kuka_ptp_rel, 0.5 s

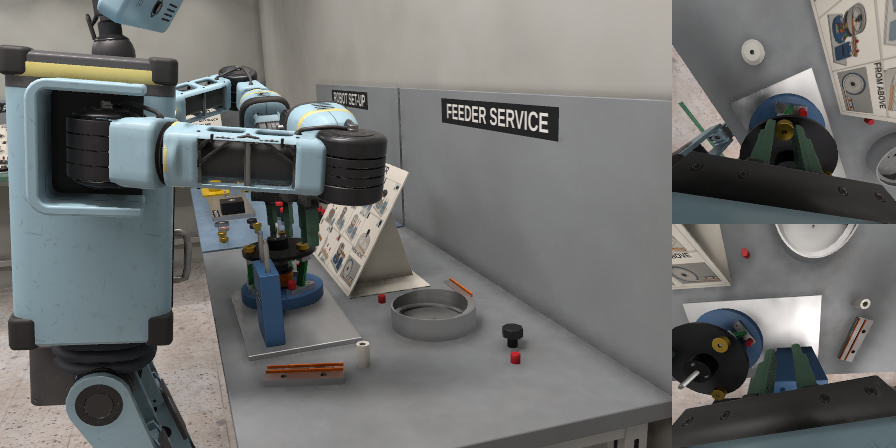R joints 90 22 -84 118 -95 96 86, 320 -40 183, -1 1 -100, 17 -99 -1, 23. L joints 112 43 -116 134 86 -71 -37, 299 168 148, 0 0 -100, 81 -59 0, 25. Torso joints 515. Base. Camera 101 -1165 494, 23 94 -24, 97 -25 -6

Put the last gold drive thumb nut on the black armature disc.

R: PTP_REL {A1 -0.19, A2 0.11, A3 -0.10, A4 -0.09, A5 -0.05, A6 -0.13, A7 -0.19}
L: PTP_REL {A1 0.44, A2 -0.47, A3 -0.60, A4 -0.50, A5 0.85, A6 0.44, A7 -60.01}
L: GRIP(1.0)
